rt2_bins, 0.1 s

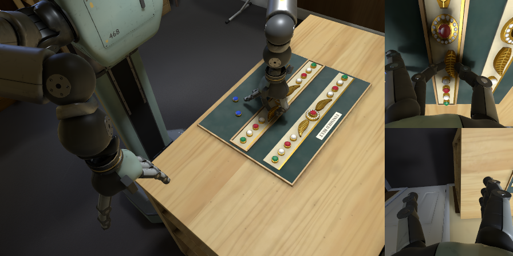R 510 -327 263, 0 0 -100, 0 100 0, 126, tips 0 -75 145, 23 74 147, 0 74 147, -23 74 147. L 500 213 38, 1 1 -100, 100 -6 0, 15, tips 0 20 145, 23 -96 135, 0 -13 147, -23 -96 135. Base. Camera 849 -377 822, -51 36 -78, 71 69 -15

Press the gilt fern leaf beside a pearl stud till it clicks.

0 128 128 128 128 128 128 0 128 128 128 128 128 128 128 128 128 128 128 128 128 128 129 128 128 128 231 128 128 128 128 128 127 128 128 128 128 128 128 128 128 128
